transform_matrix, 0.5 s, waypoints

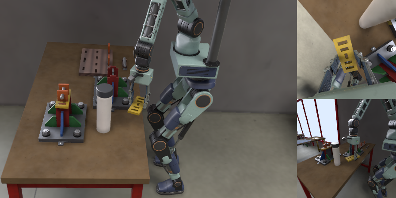R 304 349 873, 1 1 -100, 93 -37 0, 57. Base. Camera 456 1716 1839, -12 -82 -56, -99 8 10
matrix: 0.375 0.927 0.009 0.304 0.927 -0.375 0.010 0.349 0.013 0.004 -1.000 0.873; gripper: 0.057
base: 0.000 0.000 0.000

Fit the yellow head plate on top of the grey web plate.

matrix: -0.062 0.998 -0.005 0.324 0.998 0.062 0.003 0.210 0.004 -0.005 -1.000 0.928; gripper: 0.046
